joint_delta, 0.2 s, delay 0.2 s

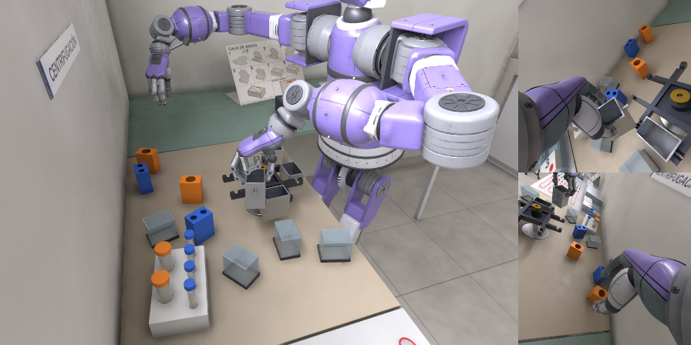R joints 97 86 -87 88 119 -66 -55, 410 -432 251, 0 0 -100, 64 77 0, 51, tips 15 14 124, 24 80 125, 7 80 126, -10 40 66. L joints 98 50 -98 134 48 -65 58, 381 71 203, 5 7 -100, -82 57 0, 43, tips 16 -18 124, 24 -75 125, 6 -75 125, -11 -43 56. Torso joints 526. Base. Camera 733 610 657, -46 -68 -56, -83 56 0

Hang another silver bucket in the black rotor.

R500501500501501500500501t500499499i500500500m500500500r500500500 L485231520421468266754486t502478495i499512498m500511497r500500500 B500500500
